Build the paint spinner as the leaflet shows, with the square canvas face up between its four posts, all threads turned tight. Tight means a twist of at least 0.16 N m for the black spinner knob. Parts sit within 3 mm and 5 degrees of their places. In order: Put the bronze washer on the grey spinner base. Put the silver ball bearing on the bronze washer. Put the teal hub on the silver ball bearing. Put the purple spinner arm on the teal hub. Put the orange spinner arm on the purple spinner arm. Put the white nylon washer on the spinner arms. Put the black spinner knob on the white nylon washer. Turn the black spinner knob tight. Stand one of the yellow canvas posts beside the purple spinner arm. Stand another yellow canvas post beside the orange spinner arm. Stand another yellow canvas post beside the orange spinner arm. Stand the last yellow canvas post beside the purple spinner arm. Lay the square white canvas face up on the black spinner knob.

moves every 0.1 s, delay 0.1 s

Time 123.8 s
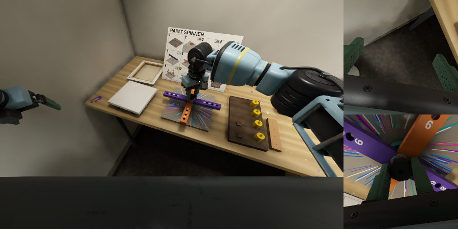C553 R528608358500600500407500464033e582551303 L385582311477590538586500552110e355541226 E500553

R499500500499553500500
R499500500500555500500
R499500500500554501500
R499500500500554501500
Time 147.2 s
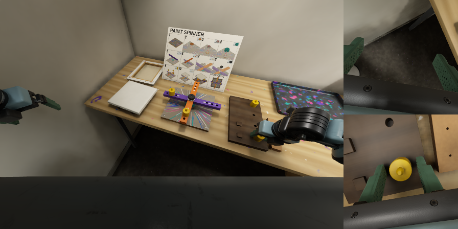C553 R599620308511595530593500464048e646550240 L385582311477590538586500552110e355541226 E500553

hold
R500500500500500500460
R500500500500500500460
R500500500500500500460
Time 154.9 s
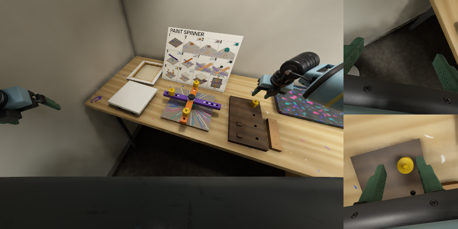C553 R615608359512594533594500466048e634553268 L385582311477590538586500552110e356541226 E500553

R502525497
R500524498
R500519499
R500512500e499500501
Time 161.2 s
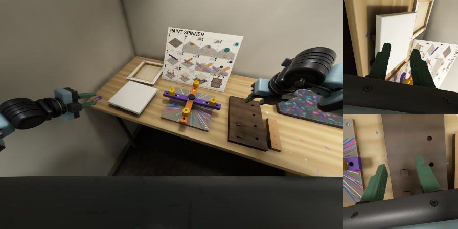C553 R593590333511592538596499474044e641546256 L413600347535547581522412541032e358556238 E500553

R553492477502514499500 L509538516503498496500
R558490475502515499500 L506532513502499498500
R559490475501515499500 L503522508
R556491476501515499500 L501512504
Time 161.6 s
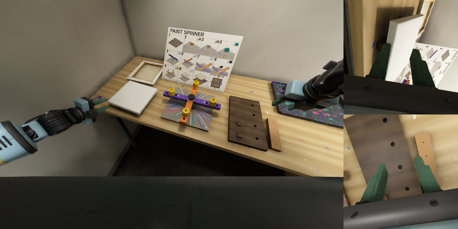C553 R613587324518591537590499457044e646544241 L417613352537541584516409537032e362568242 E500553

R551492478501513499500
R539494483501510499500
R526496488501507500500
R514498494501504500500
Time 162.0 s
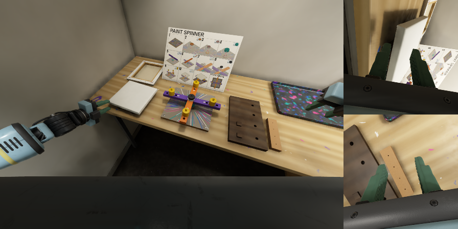C553 R636583314527590534579500439044e648541223 L417616354536540584517409537032e363570243 E500553

hold
hold
hold
hold
L503502504500499500500
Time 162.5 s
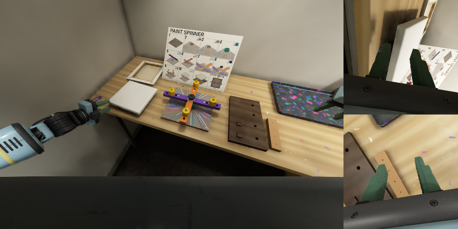C553 R638582313528590534578500437044e648541222 L417616353536541584517409537032e363570242 E500553

L505504509
L506506513
L506507514
L506507514
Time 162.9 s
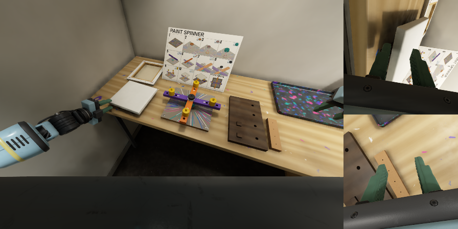C553 R638582313528590534578500437044e648541222 L419618358536541584516409537032e365574247 E500553

L505506512
L503504509
L502503505
hold
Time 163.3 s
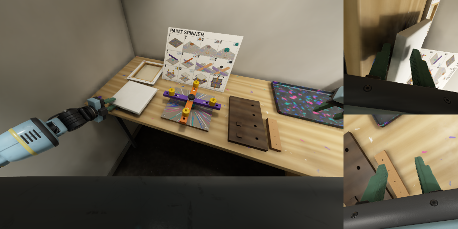C553 R638582313528590534578500437044e648541222 L421621362536541584516409537032e367575250 E500553

hold
L499500500500500499468
hold
hold
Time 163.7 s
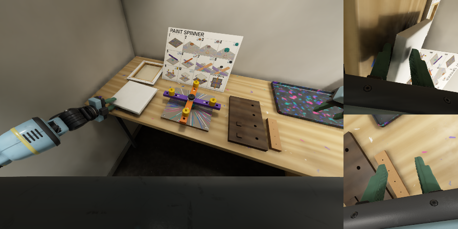C553 R638582313528590534578500437044e648541222 L421620363536540584515408537026e368576251 E500553

L500504499498499501500
hold
hold
hold
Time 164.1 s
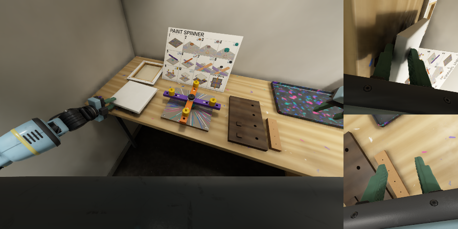C553 R638583313528590534578500437044e648541222 L421620363536538585515408535024e368577250 E500553

hold
L500500500500500500500
L500496500504500498500
L501493500508499496500
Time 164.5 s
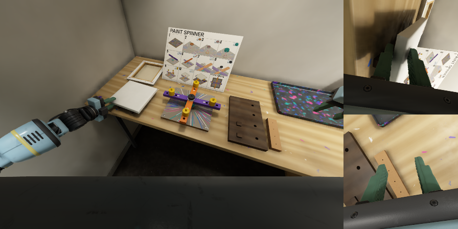C553 R638583313528590534578500437044e648541222 L421618363537533587513406531022e369579248 E500553

L501490500510499495500
L501488500511500495500
L503484499511500495500
L511477497509499496500
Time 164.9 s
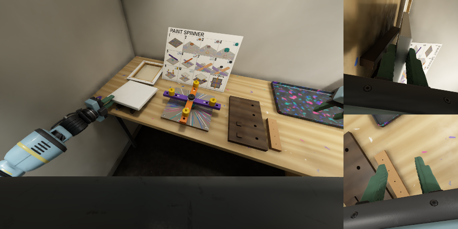C553 R638582313528590534578500437044e648541222 L422614363539516591506401515017e372589243 E500553

L521464495507499497500
L530456492507500497500
L537455490507500497500
L546466489505499497500
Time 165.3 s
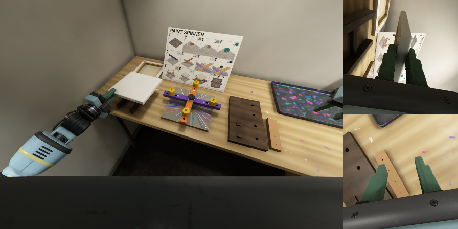C553 R638582313528590534578500437044e648541222 L434596360538504592501400503016e378597240 E500553

L553481487503499498500
L558493486502499499500
L559499486502499499500
L559502486501499499500
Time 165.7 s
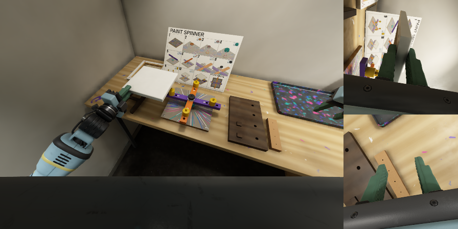C553 R638582313528590534578500437044e648541222 L459591354536501593501400501016e395611243 E500553

L559502485501499499500
L559502485501499499500
L559502486501499498500
L554501487
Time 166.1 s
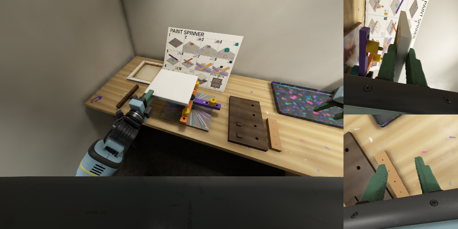C553 R638582313528590534578500437044e648541222 L482592349534501594500400500016e413619243 E500553

L547501489501500499500
L534501492
L521501495500500499500
L510500497
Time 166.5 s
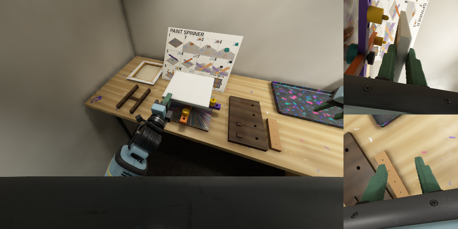C553 R638582313528590534578500437044e648541222 L501593344533500594500400500016e435624241 E500553

hold
hold
hold
L500503500
L501506501501500500500
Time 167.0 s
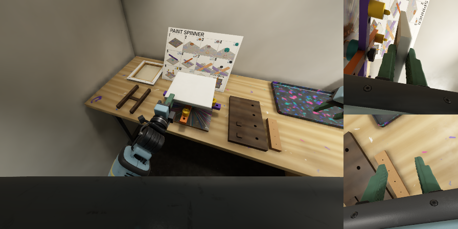C553 R638582313528590534578500437044e648541222 L502593344533500594500400500016e435624241 E500553

L502508501
L502507500501500500500
L502508500
L501508500
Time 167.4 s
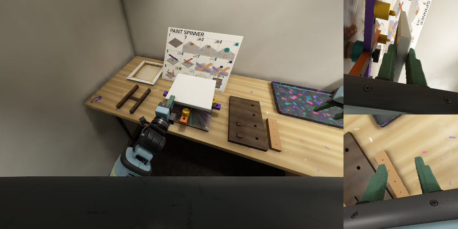C553 R638582313528590534578500437044e648541222 L503597344533500594501400500016e436625239 E500553

L500507500
L499506500
L499506500
L500506500
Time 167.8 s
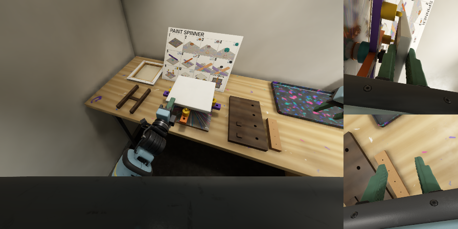C553 R638582313528590534578500437044e648541222 L503600344533500594501400500016e437625237 E500553

L500504500
L500502500
L500501500
hold
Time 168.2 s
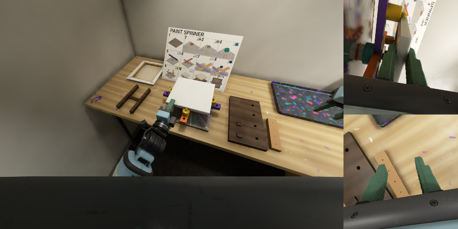C553 R638582313528590534578500437044e648541222 L503602344533500594501400500016e437625236 E500553

L500500500500500500500
hold
hold
L500500500500500500516
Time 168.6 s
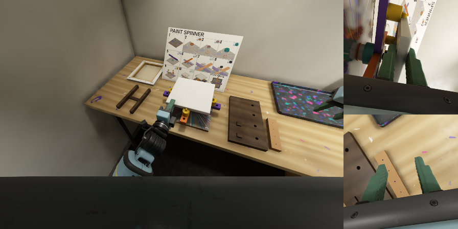C553 R638582313528590534578500437044e648541222 L503602344533500594501400500016e437625236 E500553

hold
hold
hold
L499501499
L497500492
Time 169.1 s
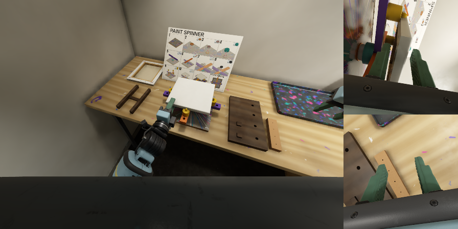C553 R638582313528590534578500437044e648541222 L503602344533500594501400500032e437625236 E500553

L494500484
L491499477
L487497474499500501500
L479488481495500502500
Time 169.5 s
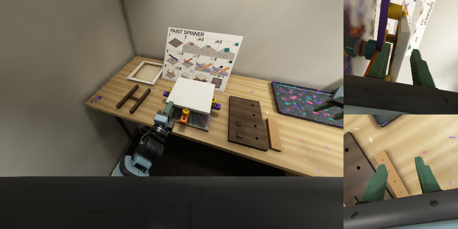C553 R638583313528590534578500437044e648541222 L500602336533501594501400500032e432626229 E500553

L471478490491500503528
L466472497488501505500
L466472499487501505500
L474477499490500504500
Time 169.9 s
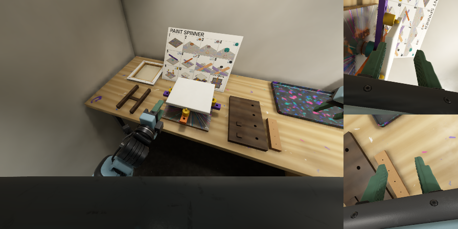C553 R638582313528590534578500437044e648541222 L487592332533516593506401515059e416621240 E500553

L484485499493500503500
L492493500
hold
hold
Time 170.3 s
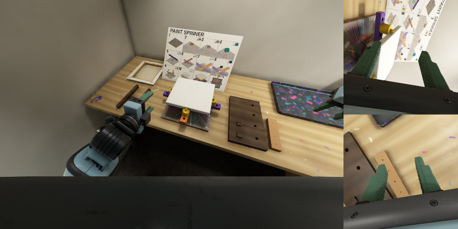C553 R638583313528590534578500437044e648541222 L480586332532525591509403523060e413619245 E500553

hold
hold
hold
hold
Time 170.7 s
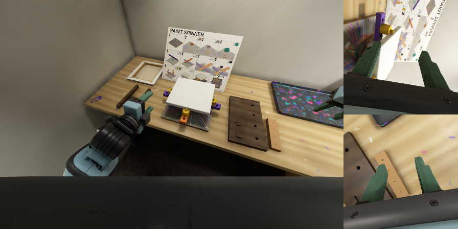C553 R638582313528590534578500437044e648541222 L480587332532525591509403523060e413619245 E500553

hold
hold
hold
hold
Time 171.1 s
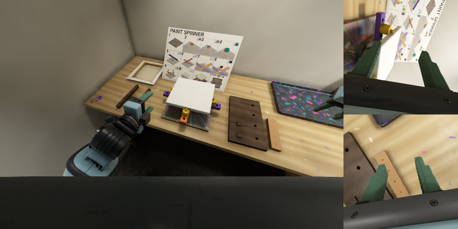C553 R638582313528590534578500437044e648541222 L480587332532525591509403523060e413619245 E500553

done
